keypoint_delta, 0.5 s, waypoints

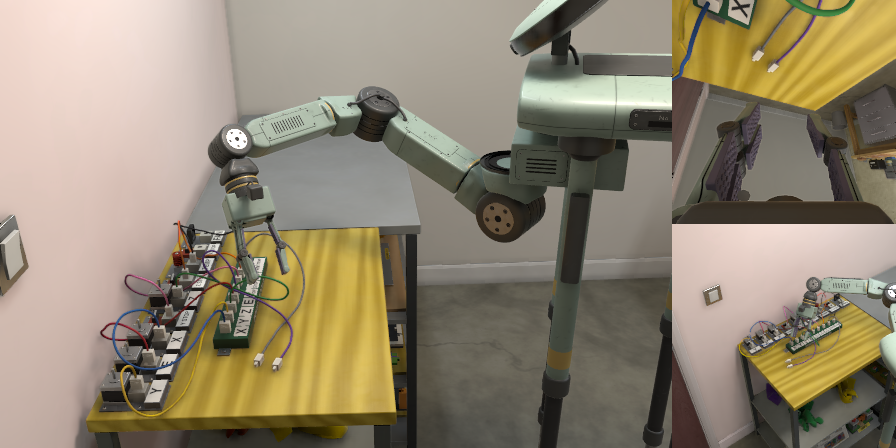R -154 588 1098, 27 77 -58, 90 0 43, 50. Base. Camera 754, -2 42 91, 100 5 0

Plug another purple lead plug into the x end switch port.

R589588481403474500415474420
